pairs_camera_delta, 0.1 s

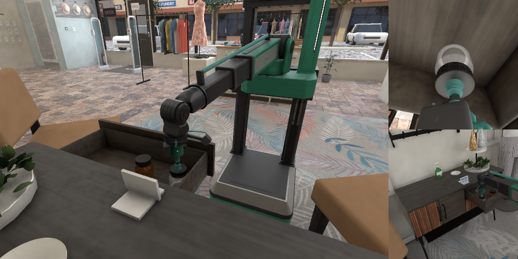R -53 125 677, 1 91 42, -17 -41 89, 0. Camera 1094, -1 -91 -42

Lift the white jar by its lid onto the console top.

position x=+0 y=-7 z=-3
